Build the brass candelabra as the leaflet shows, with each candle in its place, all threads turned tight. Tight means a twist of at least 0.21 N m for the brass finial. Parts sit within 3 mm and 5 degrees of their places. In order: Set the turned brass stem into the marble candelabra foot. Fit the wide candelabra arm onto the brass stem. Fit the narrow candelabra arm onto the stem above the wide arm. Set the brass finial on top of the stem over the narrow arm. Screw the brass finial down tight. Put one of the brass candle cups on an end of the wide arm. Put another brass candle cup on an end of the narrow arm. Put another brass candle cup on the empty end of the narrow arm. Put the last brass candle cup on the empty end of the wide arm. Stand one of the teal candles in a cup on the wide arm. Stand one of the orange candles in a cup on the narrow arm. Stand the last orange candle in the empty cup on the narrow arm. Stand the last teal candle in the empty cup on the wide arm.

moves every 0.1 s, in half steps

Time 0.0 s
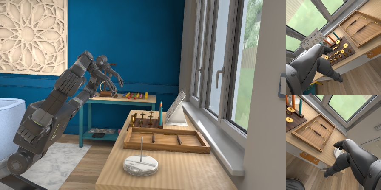C508 R446540554500600499600500497096t515488623i521606624m504606625r487607622l472604602e415519481 L446539660500600500400500503096t515512623i521394624m504394625r487393622l472396602e386556686

R497502497 L497502497
R494494499 L495494497
R490480500500500498500e521504505 L490480498500500498500e512480495
R488464499e519490507 L488462497e509464496
R488450499e515476508 L486448497500500498500e508450494
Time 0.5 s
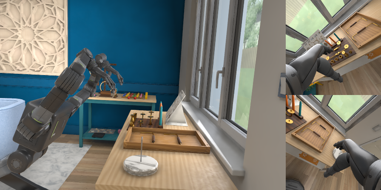C508 R446536554501600500600499497096t515488623i521606624m504606625r487607622l472604602e415517481 L446535660502600500400502503096t515512623i521394624m504394625r487393622l472396602e385553686

R490444498500500498500e510472509 L488444497e517446490
R496448499e509472506 L494448499e519448490
R499452498e507470506 L496452499e517448490
R499456498e505470503 L494458501e512452491
R497460497e505472503 L492462500e514456491
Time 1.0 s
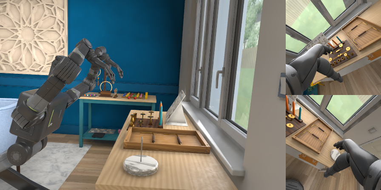C508 R445522554502600499600498497096t515488623i521606624m504606625r487607622l472604602e412506482 L445520660503600500400503503096t515512623i521394624m504394625r487393622l472396602e385540685

R498462500e505472503 L492464498e514458491
R498458500e505472505 L494460499e517454490
R499458498e505472505 L496460499e517454488
R499460498e505474505 L496460499e517456488
R500464498e505476505 L496464499e517460488
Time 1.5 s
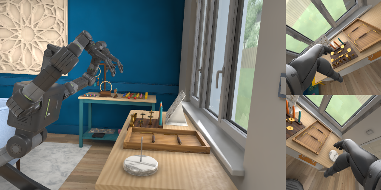C508 R445512554502600499600498497096t515488623i521606624m504606625r487607622l472604602e410495482 L445511660502600500400502503096t515512623i521394624m504394625r487393622l472396602e384530684

R500464498500500502500e506478508 L496466499e520460486
R500468498e508480508 L499468498501500504500e520462486
R500476498e511482505 L499476498e515464489
R502488499502500500500e514494503 L499488498e514476493
L499500498
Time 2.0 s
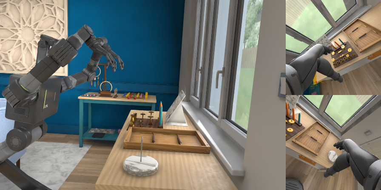C508 R446505554501600500600499497096t515488623i521606624m504606625r487607622l472604602e408487482 L446504660500600501400500503096t515512623i521394624m504394625r487393622l472396602e383521683

hold
R496500499500500500500
R494498499
hold
hold
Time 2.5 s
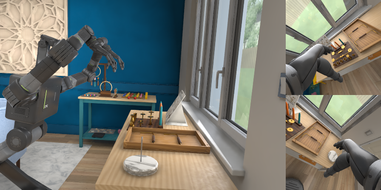C508 R447505554501600499600499497096t515488623i521606624m504606625r487607622l472604602e408487482 L446505660500600501400500503096t515512623i521394624m504394625r487393622l472396602e383521684

Le514490491
Le503484495
Le492480498
Le495478497
Le497478495
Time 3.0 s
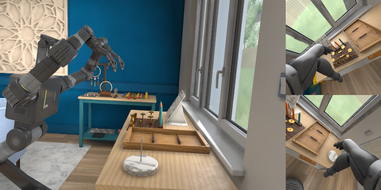C508 R446505554501600499600499497096t515488623i521606624m504606625r487607622l472604602e408487482 L446505660500600501400500503096t515512623i521394624m504394625r487393622l472396602e379519685

Le501480494
hold
hold
hold
hold
R487502478e504510484 L492512506500498500500
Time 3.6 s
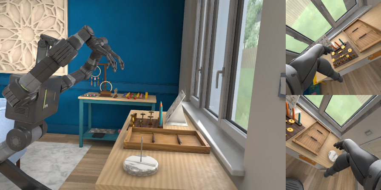C508 R447505554501600499600499497096t515488623i521606624m504606625r487607622l472604602e408487482 L446505660500600500400500503096t515512623i521394624m504394625r487393622l472396602e376517685

R477504458e489504460 L487532520500494500500
R467506439e473496440 L482562533500490500500
R464506434e464494436 L476582540500486500500
R465506432e462498435 L470594546500480500500
R465508432e473512440 L466594547500474500500
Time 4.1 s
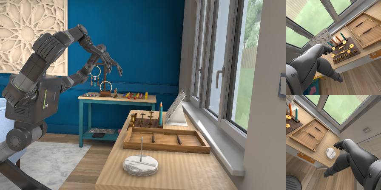C508 R441507542501600499600499497096t515488623i521606624m504606625r487607622l472604602e398483467 L443518667500600501400500495096t515512623i521394624m504394625r487393622l472396602e366529690

R465506430 L465578543500468500500
R465508430 L465560537500466500500
R468508429 L464548532500464500500
R465508430 L464542531500466500500
R465506432 L472536524500476500500
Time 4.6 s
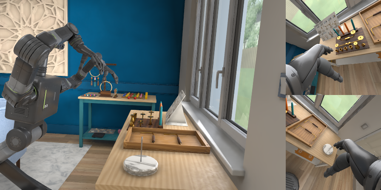C508 R434508525501600500600499497096t515488623i521606624m504606625r487607622l472604602e390489451 L435535677500600501406500467096t515512623i521394624m504394625r487393622l472396602e352539692

R464506434 L482530516500486500500
R467508432 L490518508
R469508433e478538456 L496506501500498500500
R472506444e482532465
R479504460e491524477
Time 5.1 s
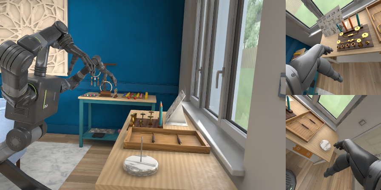C508 R426510507501600500600499497096t515488623i521606624m504606625r487607622l472604602e381496438 L432540681500600500409500458096t515512623i521394624m504394625r487393622l472396602e348541692

R486502480
hold
R496500499
hold
hold
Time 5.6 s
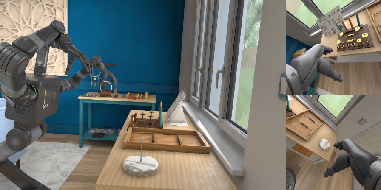C508 R425510504501600499600499497096t515488623i521606624m504606625r487607622l472604602e380498436 L432540681500600500409500458096t515512623i521394624m504394625r487393622l472396602e348541692

hold
hold
R492502498 L493498496
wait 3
R496500499
hold
hold
Li501500500r500507501l500501500
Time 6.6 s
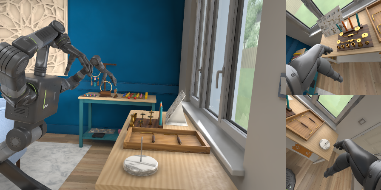C508 R424510504501600499600499497096t515488623i521606624m504606625r487607622l472604602e380498436 L432540680500600500409500458096t515512623i521394624m504394625r487393622l472396602e348541692

Li502500500m501500500r500533498l502518507
Lm502500500r502561474l505549500
Li502500500r502555453l507563475
Lr504531452l505544455
Lr502506471l503516461
